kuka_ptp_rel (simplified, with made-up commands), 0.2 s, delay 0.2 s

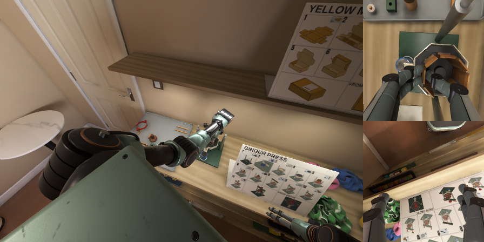R joints -8 10 120 9 -96 -85, 420 -271 1035, 25 0 -97, 0 100 0, 126, tips 0 -75 146, 12 74 147, -12 74 147. L joints 39 -6 50 -14 -97 -159, 582 220 1000, -12 17 -98, 95 31 -6, 1, tips 0 10 146, 12 -7 147, -12 -8 146. Torso joints 945. Base. Head 41 48. Camera 112 52 1705, 50 44 -74, 66 -75 0

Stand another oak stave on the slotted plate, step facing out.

R: PTP_REL {A1 -0.08, A2 0.04, A3 0.10, A4 0.03, A5 0.01, A6 0.03}
L: PTP_REL {A1 -0.13, A2 -0.02, A3 0.27, A4 -0.03, A5 -0.11, A6 -0.03}
L: GRIP(10.8)
L: SET_thumb({thumb_x 0.0, thumb_y 2.9, thumb_z -0.3})
L: SET_index({index_x 0.0, index_y -3.8, index_z 0.0})
L: SET_middle({middle_x 0.0, middle_y -3.3, middle_z 0.0})
